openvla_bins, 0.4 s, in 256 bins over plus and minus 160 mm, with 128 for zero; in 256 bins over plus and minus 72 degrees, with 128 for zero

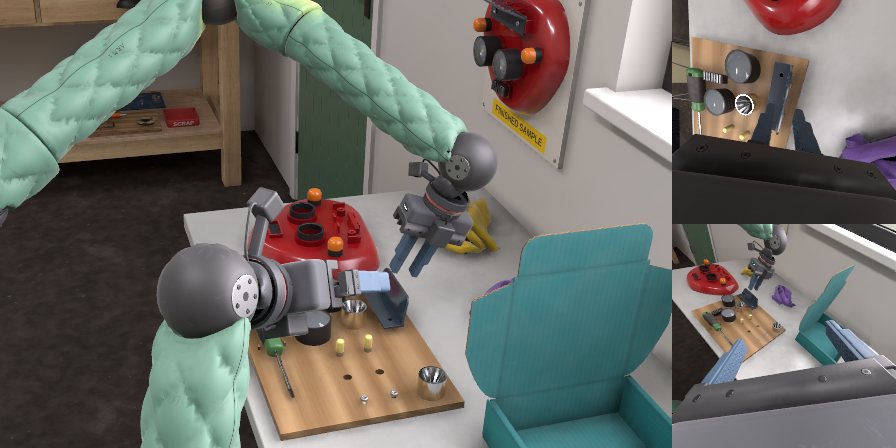R -5 71 967, 52 5 86, 85 -17 -50, 110. L 113 68 1448, -41 77 49, 89 20 42, 26. Camera 1608, 4 -88 -47

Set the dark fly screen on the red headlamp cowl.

128 128 128 128 128 128 255 117 151 140 128 128 128 61
